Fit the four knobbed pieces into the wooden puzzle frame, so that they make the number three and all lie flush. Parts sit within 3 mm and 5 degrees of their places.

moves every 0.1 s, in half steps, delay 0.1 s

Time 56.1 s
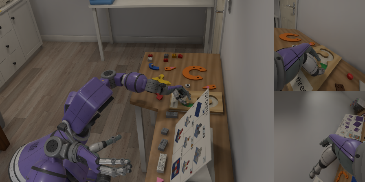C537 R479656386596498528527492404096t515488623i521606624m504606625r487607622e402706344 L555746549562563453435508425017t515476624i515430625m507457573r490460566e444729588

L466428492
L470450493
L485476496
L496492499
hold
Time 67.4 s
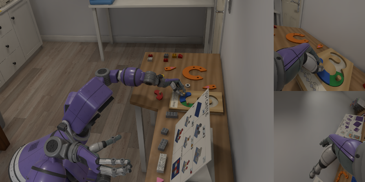C537 R479656386596498528527492404096t515488623i521606624m504606625r487607622e402706344 L553749568561561448434502425003t515468625i516443626m506456567r490459559e434727591

L500510500500498500500
L500510500
L500506498
hold
hold
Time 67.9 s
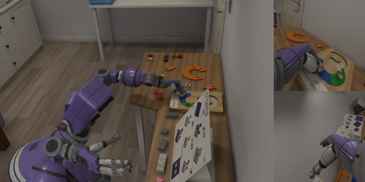C537 R479656386596498528527492404096t515488623i521606624m504606625r487607622e402706344 L553750568561560449435502424003t515468625i516443626m506456567r490459559e434727591

hold
Lt500496499i500503499
Lt499500500i500501500
Lt500501500i500499500
Lt500502500i500499500
Lt501502500i500498500
Lt500503500i499497500
Lt500505499i499492499m500500502r500501503
Lt500502499i499493499r500501505
Li500495500m500500502r500501505
Lt500499500i500499500m500500502r500500504
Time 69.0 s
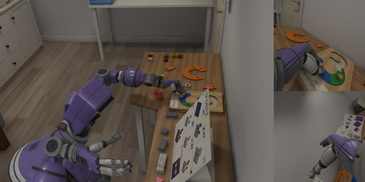C537 R479656386596498528527492404096t515488623i521606624m504606625r487607622e402706344 L553751568561561449435502424013t515473624i515435625m506456568r490460562e434727591

L500492500t500503500i500497500m500500502
L500478500m500500502
L491454497t500505500i500495500m500500502
L476428492t500504500i500496500m500500502
L467422487m500500502
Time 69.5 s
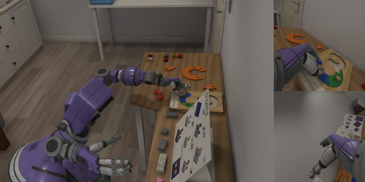C537 R479656386596498528527492404096t515488623i521606624m504606625r487607622e402706344 L553746568561560449435502424017t515476624i515431625m506456571r490460566e434727591

L469438487m500500502
L478460492m500500502
L489484496
hold
hold
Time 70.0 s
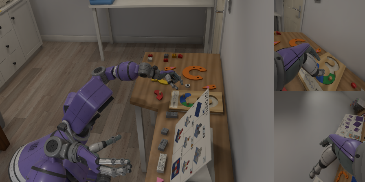C537 R479656386596498528527492404096t515488623i521606624m504606625r487607622e402706344 L546732566561561449435502424022t515479624i515428625m506456574r490460566e431725592

hold
L489498520
L477496542
L463492567502502502500
L454492585504504501500
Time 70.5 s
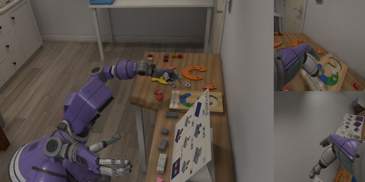C537 R479656386596498528527492404096t515488623i521606624m504606625r487607622e402706344 L543731571561561449434502425022t515479624i515428625m506456574r490460566e427724593

L449494596e444496503
L447500596502504502500e449502500
L447504594504504501500e457504499
L447508596
L449514594504502501500
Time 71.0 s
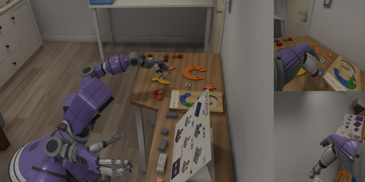C537 R479656386596498528527492404096t515488623i521606624m504606625r487607622e402706344 L528731599559563449432504427022t515479624i515428625m506456574r490460566e412724593

L447518596504504501500
L449522592
L450524590504502499500
L458526578504502501500
L466522563502502502500
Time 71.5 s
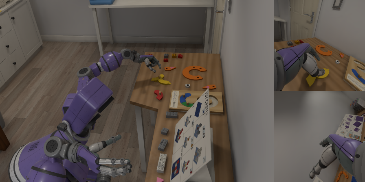C537 R479656386596498528528492404096t515488623i521606624m504606625r487607622e402706344 L516736622557564449430506429022t515479624i515428625m506456574r490460566e408724593

L475516547502502502500
L483512531
L492506515
hold
L500500500
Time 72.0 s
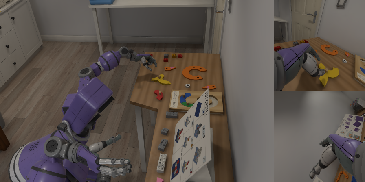C537 R479656386596498528527492404096t515488623i521606624m504606625r487607622e402706344 L512740631556566449429506430022t515479624i515428625m506456574r490460566e410725593

hold
L500502500
L507510495
L514520487
L521528482
L523532480
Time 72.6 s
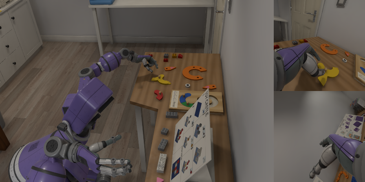C537 R479656386596498528527492404096t515488623i521606624m504606625r487607622e402706344 L514743629556566449429506430022t515479624i515428625m506456574r490460566e410725593

L523534480
L523532480t500497500i500502500
L519528483t500498500
L514522487t500494499i500506499m500500498r500500498
L511514492t500497500i500503500m500500501r500500501
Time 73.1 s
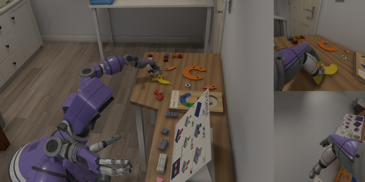C537 R479656386596498528527492404096t515488623i521606624m504606625r487607622e402706344 L519751624556566450429506429018t515476624i515430625m506456574r490460565e411726593

L507508495t500497500i500503500m499500500r500501500
L504504497t500501501i500500501m500500501r500500501
Lt500498500i500502500
Lt500501500i499500500
Lt500497500i500503500
Lt500496500i500505500
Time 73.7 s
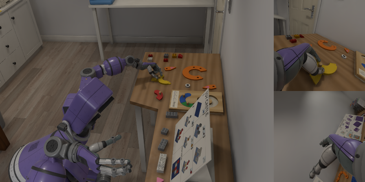C537 R479656386596498528527492404096t515488623i521606624m504606625r487607622e402706344 L520752623556566450429506429014t515474624i515433625m506456574r490460566e411726593

hold
Lt500495500i500506500
Lt500496500i501505500
Lt500496500i501505500
Lt500496500i501506500
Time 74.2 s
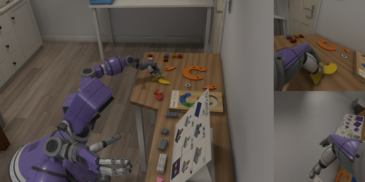C537 R479656386596498528527492404096t515488623i521606624m504606625r487607622e402706344 L520752623556566450429506429004t515468624i516440626m506456574r490460566e411726593

Lt500498499i500504499
Lt500493498i501508497m500500498r500500498
Li501507497m500500497r500500497
Lt500490498i501508498m500500497
L500494500m500500497r500500497
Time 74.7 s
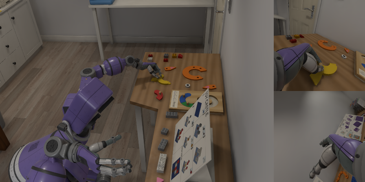C537 R479656386596498528527492404096t515488623i521606624m504606625r487607622e402706344 L520752623556566450429506429003t515467624i516442626m507456571r490460563e411726593

L500484500t501491498m500500497r500500497
L500470500t501492498m500500497
L500456500m500500497r500500497
L500444500e506502501
L500440500m500500497r500499498
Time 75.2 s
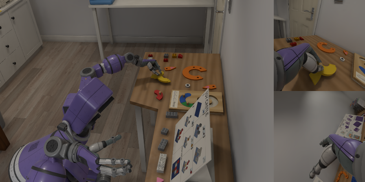C537 R479656386596498528527492404096t515488623i521606624m504606625r487607622e402706344 L520745623556566450429506429002t515466625i516442626m507456567r490460559e412725593

L500450500
L500468500
L500482500r500499499
hold
hold
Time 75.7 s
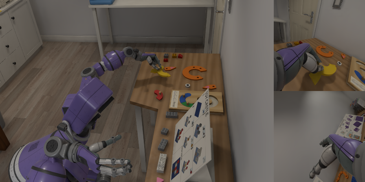C537 R479656386596498528527492404096t515488623i521606624m504606625r487607622e402706344 L520735623556566450429506429002t515466625i516442626m507456565r490458558e414725593

hold
L513496482500498498500
L530492460500494498500
L548490439498490500500
L558490425498488500500
L567488414498486498500
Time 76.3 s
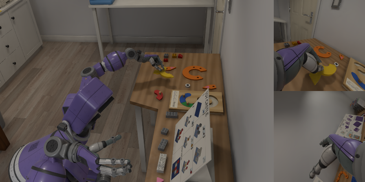C537 R479656386596498528527492404096t515488623i521606624m504606625r487607622e402706344 L526734616558565452432506427002t515466625i516442626m507456565r490458557e414724593

L567488414498486498500
L566492412498486498500
L566496412498484498500
L565498416498484498500
L567500414498486498500
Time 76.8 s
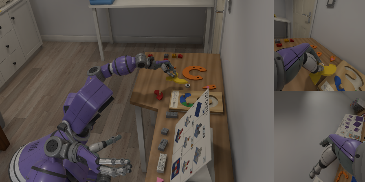C537 R479656386596498528527492404096t515488623i521606624m504606625r487607622e402706344 L543732593565564459442505418002t515466625i516442626m507456565r490458557e425724593

L568504411497486496500e581504484
L568506413497484496500t502492498m500499499e583500478
L567506414498484498500
L565512416500486498500
L565520416500486498500
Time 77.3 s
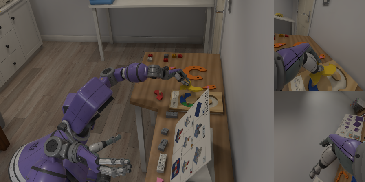C537 R479656386596498528527492404096t515488623i521606624m504606625r487607622e402706344 L561733570571562466454504411003t515466625i516442626m507455564r490458557e447725587

L560526421498486498500
L545536440498490498500
L525546467e531512479
L510542486500498500500e511508492
L503530495
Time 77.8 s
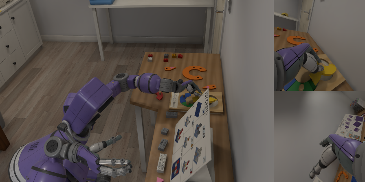C537 R479656386596498528527492404096t515488623i521606624m504606625r487607622e402706344 L574742552575561473463504407003t515466625i516442626m507455564r490458557e464729577

L500516500
hold
hold
hold
L500502500502502498500
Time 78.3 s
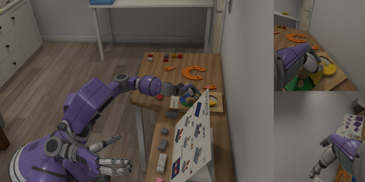C537 R479656386596498528527492404096t515488623i521606624m504606625r487607622e402706344 L575745552575561473463504407003t515466625i516442626m507455564r490458557e464730577

L500504502502504498500
L500506502
L500506502
L500504500
L500502500502500498500
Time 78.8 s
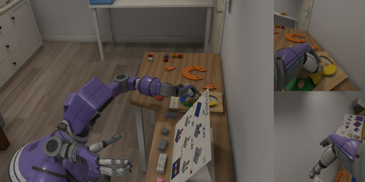C537 R479656386596498528527492404096t515488623i521606624m504606625r487607622e402706344 L575746552575560472462505408003t515466625i516442626m507455564r490458557e463730577

hold
hold
L500500498
L500502498
L500506498
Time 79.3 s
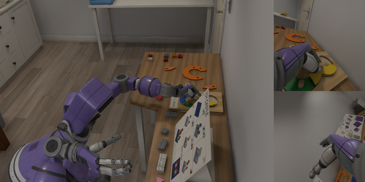C537 R479656386596498528527492404096t515488623i521606624m504606625r487607622e402706344 L575747552575560473462506408003t515466625i516442626m507455564r490458557e463731578

L500510500
L502508500
hold
L500504500
L500508500
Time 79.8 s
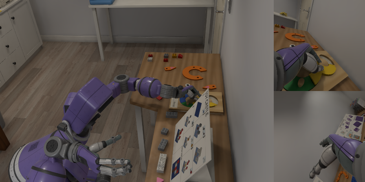C537 R479656386596498528527492404096t515488623i521606624m504606625r487607622e402706344 L575748552575560473462506408003t515466625i516442626m507455564r490458557e463731577

L500512500
L500510500
L498506500
hold
L500500500
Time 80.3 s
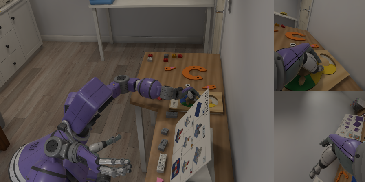C537 R479656386596498528527492404096t515488623i521606624m504606625r487607622e402706344 L575750552575560473462506408003t515466625i516442626m507455564r490458557e463732578

hold
Lt501494498i501506498
Lt500498499i500502499
Lt500501500i500499500
Lt500501500i500499500
Lt500502500i500498500
Lt500502500i499498500
Lt500505500i499494500m500500502r500500501
Li499494500m500501505r500501505
Lt500502500m500500504
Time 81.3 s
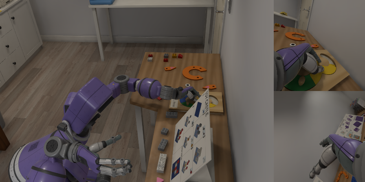C537 R479656386596498528527492404096t515488623i521606624m504606625r487607622e402706344 L575750552575560473462506408010t515471625i515437626m507455565r490458558e463732577

Li500498499m499501506r500501505
Li500500499m499501505r500501504
hold
L500498500t500502500i500498500m500500502r500500502
L500486500t500503499i500497500r500500501
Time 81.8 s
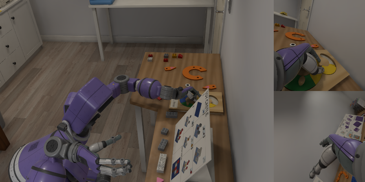C537 R479656386596498528527492404096t515488623i521606624m504606625r487607622e402706344 L575750552575560473462506408012t515472625i515434625m506457573r490460565e463732577

L496466499i500498500m500500501
L483440495t500505500i500495500
L470420493e488468510
L466428494
L473450494
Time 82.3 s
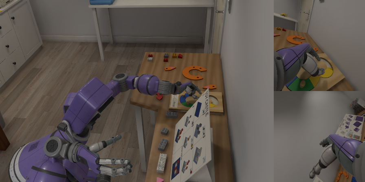C537 R479656386596498528527492404096t515488623i521606624m504606625r487607622e402706344 L571738551576559473462506408020t515478624i515429625m506457574r490460566e462728579

L485476494
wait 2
L500500502
hold
L500500500502500500500
L491498506
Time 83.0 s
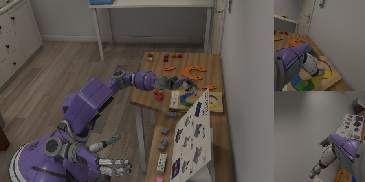C537 R479656386596498528527492404096t515488623i521606624m504606625r487607622e402706344 L567732550575560473462506408021t515478625i515427625m506457574r490460566e461726580

L474496515500502502500
L450494529498504502500
L428492541501504504500
L417494547503506506500
L415496547503506506500
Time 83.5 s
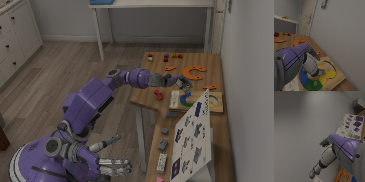C537 R479656386596498528528492404096t515488623i521606624m504606625r487607622e402706344 L557730556574561472460506409021t515478625i515427625m506457574r490460566e451725585

L413500549501506506500
L411504550501506506500
L413510549501506504500
L413514549503506504500
L417520547503506506500e392500500
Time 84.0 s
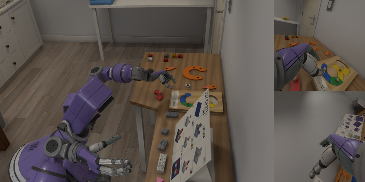C537 R479656386596498528528492404096t515488623i521606624m504606625r487607622e402706344 L534731569570564469455506411021t515479625i515427625m506457574r490460566e424724593

L417524549503506506500e393506492
L424524543501506504500
L435524535501504504500
L450520529501504504500
L465514520
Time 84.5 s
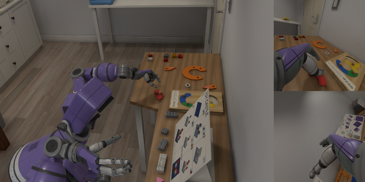C537 R479656386596498528527492404096t515488623i521606624m504606625r487607622e402706344 L513737582566567468451507413021t515479625i515427625m506457574r490460566e397723591

L478508514
hold
hold
hold
L508510497
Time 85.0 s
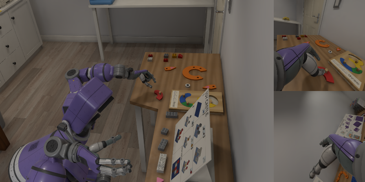C537 R479656386596498528527492404096t515488623i521606624m504606625r487607622e402706344 L508739584565568467450506414021t515479625i515427625m506457574r490460566e391723589

L515522491
L522530488
L526532487
L528536487
L528536487t500496500i500502500
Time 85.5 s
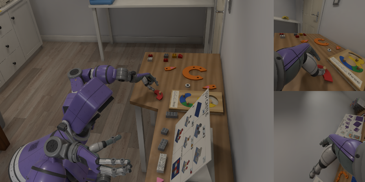C537 R479656386596498528527492404096t515488623i521606624m504606625r487607622e402706344 L512745582565568467450506414021t515479625i515427625m506457574r490460566e395723590

L523530490i500504500
L517522491t500498500i500501500
L511514494t500494499i500505499m500500499r500500499
L508508497t500499500i499502500m500500501r500500501
Lt500497500i500503500m500499500r499500500
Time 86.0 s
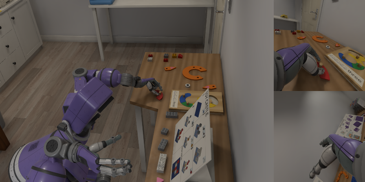C537 R479656386596498528527492404096t515488623i521606624m504606625r487607622e402706344 L518752580565568467450506414016t515475624i515430625m506457574r490460566e401724592

L500502500t500496499i500504499m500500498r500500498
Lt500498500i500503500m500500501r500500501
Lt500496500i500503500m500500501r500500501
Li500502501
Lt500497500i500504500
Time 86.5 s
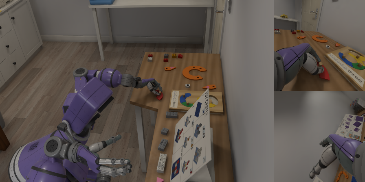C537 R479656386596498528527492404096t515488623i521606624m504606625r487607622e402706344 L518753579565568467450506414009t515470624i515434625m506457574r490460566e401724592

Lt500496500i500504500
Lt500496500i500505500
Lt500496500i500504500
Lt500500499i500501500
Lt500496498i501504498m500500499r500500499
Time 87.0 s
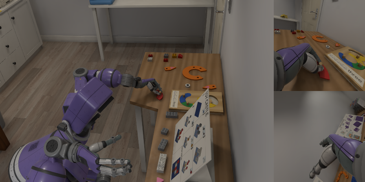C537 R479656386596498528527492404096t515488623i521606624m504606625r487607622e402706344 L518752579565568467450506414003t515466625i515439626m506456574r490460566e401724592

Lt500495498i501505498m500500497r500500497
hold
L500494500m500500497r500500497
L500484500t501495499m500500497r500500497
L500470500m500500497e502502500
